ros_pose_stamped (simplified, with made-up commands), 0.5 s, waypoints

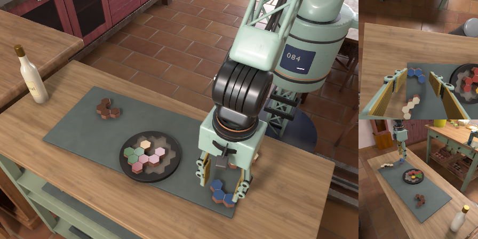R 902 -21 95, 0 -1 -100, -1 -100 1, 79. Camera 1307 82 787, -59 -33 -74, -49 87 0
pose: {position: {x: 0.9016, y: -0.0212, z: 0.0946}, orientation: {x: 1.000, y: -0.004, z: -0.001, w: 0.004}}
gripper: {position: 0.0794}

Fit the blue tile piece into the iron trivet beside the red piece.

pose: {position: {x: 0.9035, y: -0.0061, z: 0.0768}, orientation: {x: 0.999, y: 0.050, z: 0.000, w: -0.001}}
